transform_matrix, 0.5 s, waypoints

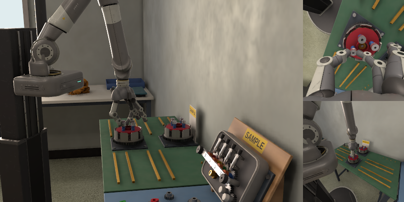R 357 165 124, 0 0 -100, 59 81 0, 15, tips 0 -20 176, 30 103 173, 0 17 177, -30 104 172. Base. Camera 1012 -1365 594, -31 93 -22, 95 32 -1
matrix: -0.811 0.585 0.002 0.357 0.585 0.811 0.004 0.165 0.001 0.004 -1.000 0.124; gripper: 0.015; thumb: 0.000 -0.020 0.176; index: 0.030 0.103 0.173; middle: 0.000 0.017 0.177; ring: -0.030 0.104 0.172
base: 0.000 0.000 0.000

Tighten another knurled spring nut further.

matrix: 0.191 0.982 0.001 0.357 0.982 -0.191 0.001 0.165 0.001 0.001 -1.000 0.124; gripper: 0.000; thumb: 0.000 -0.006 0.170; index: 0.030 0.095 0.176; middle: 0.000 -0.001 0.170; ring: -0.030 0.096 0.176
base: 0.000 0.000 0.001
